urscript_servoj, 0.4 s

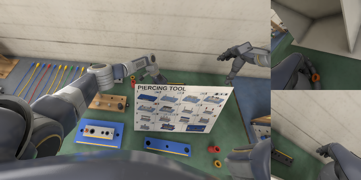R joints 70 64 -54 120 59 -101 27, 432 -301 325, 0 0 -100, 100 0 0, 96, tips 15 -12 123, 21 106 124, 4 106 125, -13 107 122, -28 104 102. L joints -12 59 -75 22 105 -69 -101, 484 -90 -4, 0 0 -100, 50 86 0, 9, tips 17 -28 107, 18 -61 108, 7 -43 74, -10 -40 66, -22 -39 59. Torso joints 711. Base. Head 8 62. Camera 97 7 693, 46 7 -88, 14 -99 0
servoj([1.2213, 1.1112, -0.9397, 2.0947, 1.0235, -1.7652, 0.4739]) # right
rq_move(0) # right
set_thumb([0.015, -0.012, 0.123]) # right
set_index([0.021, 0.106, 0.124]) # right
set_middle([0.004, 0.106, 0.125]) # right
set_ring([-0.013, 0.107, 0.122]) # right
set_little([-0.028, 0.104, 0.102]) # right
servoj([-0.2021, 1.0336, -1.3171, 0.3905, 1.8294, -1.2004, -1.7585]) # left
rq_move(230) # left
set_thumb([0.017, -0.028, 0.107]) # left
set_index([0.018, -0.061, 0.108]) # left
set_middle([0.007, -0.043, 0.074]) # left
set_ring([-0.010, -0.040, 0.066]) # left
set_little([-0.022, -0.039, 0.059]) # left
set_torso([0.711])
set_base([0.000, 0.000, 0.0000])
set_head([0.1394, 1.0806])

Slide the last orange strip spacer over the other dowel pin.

servoj([-0.2029, 1.0326, -1.3170, 0.3879, 1.8291, -1.1996, -1.7609]) # left
rq_move(244) # left
set_thumb([0.018, -0.031, 0.105]) # left
set_index([0.019, -0.057, 0.106]) # left
set_middle([0.007, -0.043, 0.071]) # left
set_ring([-0.010, -0.040, 0.063]) # left
set_little([-0.021, -0.040, 0.056]) # left
